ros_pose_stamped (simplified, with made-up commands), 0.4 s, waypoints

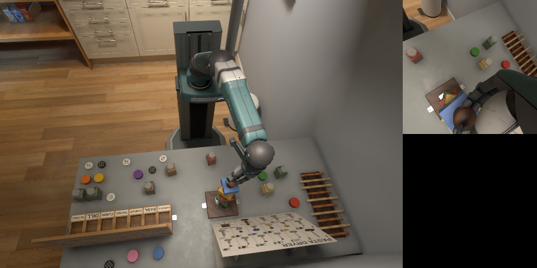R 655 52 349, 15 -58 -80, -21 77 -60, 29, tips 15 25 124, 21 68 125, 4 72 125. Base. Camera 896 -116 1115, -50 9 -86, 12 99 3
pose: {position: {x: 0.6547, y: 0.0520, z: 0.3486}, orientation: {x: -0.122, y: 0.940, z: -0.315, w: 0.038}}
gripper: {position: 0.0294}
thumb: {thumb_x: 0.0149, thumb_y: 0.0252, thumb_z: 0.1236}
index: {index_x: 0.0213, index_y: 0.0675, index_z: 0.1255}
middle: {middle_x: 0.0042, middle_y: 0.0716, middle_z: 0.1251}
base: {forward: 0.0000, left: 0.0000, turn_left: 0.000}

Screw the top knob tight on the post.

pose: {position: {x: 0.6607, y: 0.0511, z: 0.3473}, orientation: {x: 0.287, y: 0.903, z: -0.304, w: -0.096}}
gripper: {position: 0.0148}
thumb: {thumb_x: 0.0155, thumb_y: 0.0293, thumb_z: 0.1229}
index: {index_x: 0.0214, index_y: 0.0637, index_z: 0.1245}
middle: {middle_x: 0.0043, middle_y: 0.0685, middle_z: 0.1244}
